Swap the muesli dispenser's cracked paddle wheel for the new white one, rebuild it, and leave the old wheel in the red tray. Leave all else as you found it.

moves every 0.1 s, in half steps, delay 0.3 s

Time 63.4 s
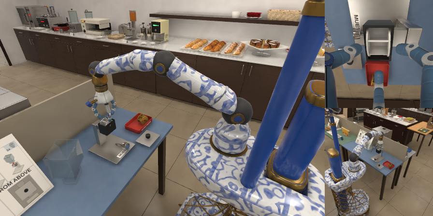C533 R424630444501600499449502586061t500461646i534520646m468518646e497553417

R500466500
R500466500
R500474500
hold
hold
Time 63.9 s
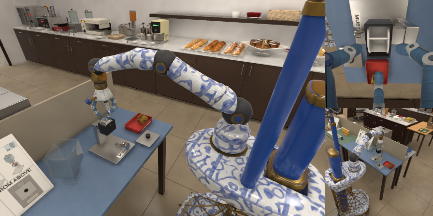C533 R424625444501600499449502586062t500461646i534520646m467519647e498552417

hold
hold
R513500493502502508500t500501500i499499500
R530500485503504516500t500503500i496497500m505497499
R546496478507508523500t500501500i499499500m501500500
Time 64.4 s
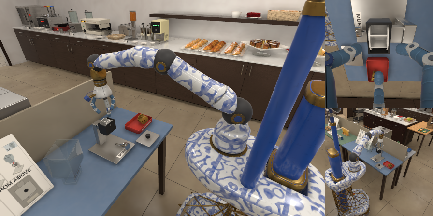C533 R424623444501600499449502586062t500461646i534520646m467519647e498551417

R555496472508510529500t500503499i496498499m504498499
R561500469509510533500t500499500i501501500m498501500
R561504469509510533500
R554514474509510533500t500499501i502501501
R546524478509510533500
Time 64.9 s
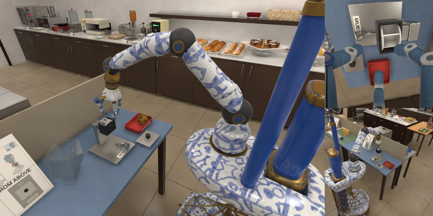C533 R435623438478597505457485589055t500463646i531518646m470518646e517528409

R539534483509510531500
R534540485507510531500
R528546488509510533500
R527552490509512535500
R521556491509512535500
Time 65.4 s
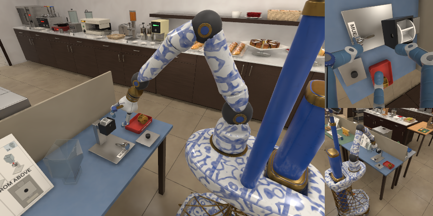C533 R446630433450585516473467591059t500462647i533519647m468519646e531519404

R517560494509510533500
R513564495509510533500
R511566496509510535500
R512568497510510537500e390606503
R510568498510510537500
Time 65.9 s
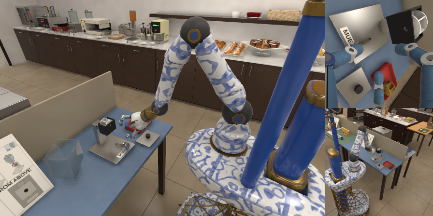C533 R450646431429564529496455589059t500462647i533519647m468519646e517528408

R509568496511510534500
R509568496511510534500
R509568496509510535500
R509564496509510533500
R507552496507508525500
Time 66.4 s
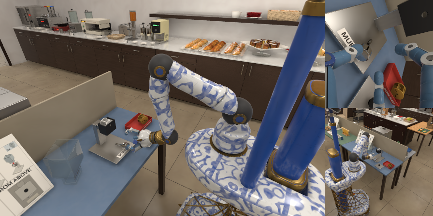C533 R453664430416536541520449584059t500462647i533519647m468519646e491562408

R505536497506504517500
R504518499504502509500
hold
hold
hold
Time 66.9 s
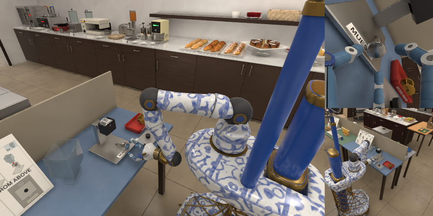C533 R455675430414516548535450579059t500462647i533519647m468519646e485588407

R491498504495502495500
R481494508491504488500
R470494515490504480500
R463496520487504478500
R463502520491502486500
R469506517
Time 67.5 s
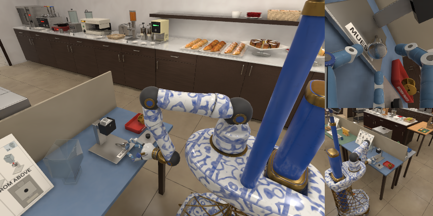C533 R452675431416523549534451581059t500462647i533519647m468519646e486580409

R482506512
R495502505498500498500
R500500500
hold
hold
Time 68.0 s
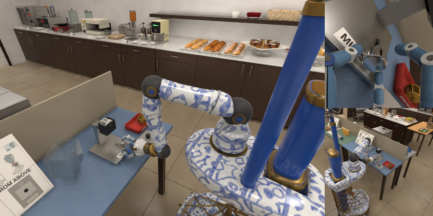C533 R444676435419532548530453583059t500462647i533519647m468519646e488575412

hold
R500498500t500505500i495497500m504498501
hold
Rt500505500m504498500
R500500500t500505500i495497500m505497500
R500502500t500505500m505497500
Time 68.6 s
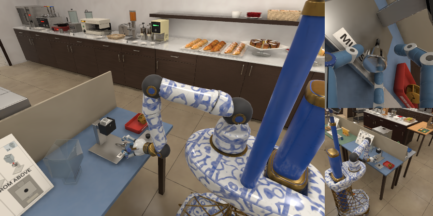C533 R444676435419533548530453583052t500466647i530517647m470517647e488574412

Rt500505500i495497500m505497500
R500502500t500500499i495497500m501500500
R500504500t500499500i495497500
Ri495497500
R502502500i495497500
